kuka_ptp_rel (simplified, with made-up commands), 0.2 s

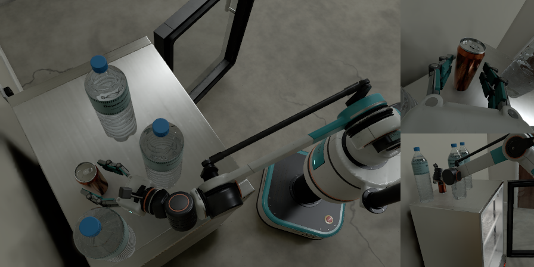R joints -40 46 111 -64 50 72, 855 460 1118, 93 -12 -34, -12 -99 0, 74. Torso joints 49. Camera 600 623 1995, 4 -39 -92, -96 -27 8

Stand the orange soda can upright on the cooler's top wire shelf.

PTP_REL {A1 0.86, A2 2.13, A3 -1.59, A4 0.28, A5 -0.27, A6 -0.33}
